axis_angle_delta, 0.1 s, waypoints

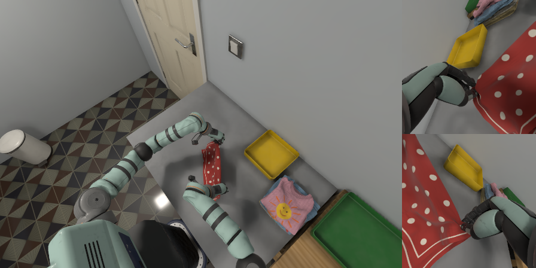R 495 20 91, 0 0 -100, 93 -36 0, 0, tips 13 39 102, 17 47 105, 3 45 104. L 651 215 91, 1 -2 -100, -74 67 -2, 0, tips 14 -37 102, 22 -47 105, 4 -43 104. Base. Camera 394 -127 983, 22 43 -88, 78 -61 -11

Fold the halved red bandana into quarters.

right position: 1.4 -2.1 -2.3; rotation: -0.03 0.03 -1.00 1.5; thumb: 0.3 1.9 -1.0; index: -0.1 -1.9 -0.9; middle: 0.1 -0.7 -0.4
left position: 1.4 -2.1 -2.3; rotation: -0.63 -0.73 -0.26 2.4; thumb: 0.1 -1.9 -1.1; index: -0.5 1.6 -0.8; middle: -0.1 0.4 -0.2
